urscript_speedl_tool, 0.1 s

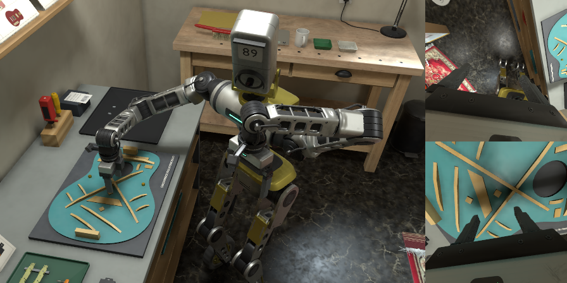R -339 1079 1063, -1 100 -1, 17 1 98, 76. L 112 756 758, 0 100 0, -67 0 74, 110. Base. Camera 1181, 2 64 77, 100 -3 0

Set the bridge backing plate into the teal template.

speedl(in_tool([-0.098, 0.101, -0.099, 0.00, 0.00, 0.00]), a=5) # right
rq_move(74) # right
speedl(in_tool([0.000, 0.000, 0.000, 0.00, 0.00, 0.00]), a=5) # left
rq_move(0) # left
set_base([0.000, 0.000, 0.00])
